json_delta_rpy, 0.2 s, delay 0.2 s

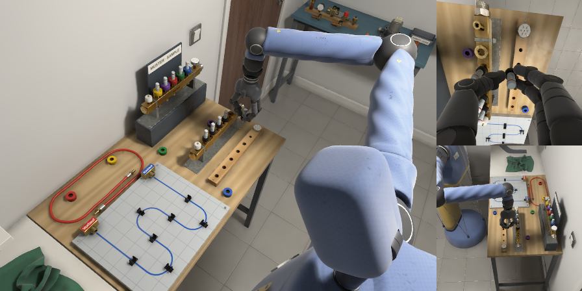R 712 -526 175, -1 0 -100, -96 -28 1, 13, tips 0 -18 176, 15 18 178, -15 17 177. Camera 85 301 1118, 45 -49 -75, -67 -74 9

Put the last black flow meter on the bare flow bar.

{"arm": {"position": {"x": 24.9, "y": -3.3, "z": 3.5}, "rotation": {"roll": 0.3, "pitch": 0.2, "yaw": 18.6}, "grip": 0.00}}
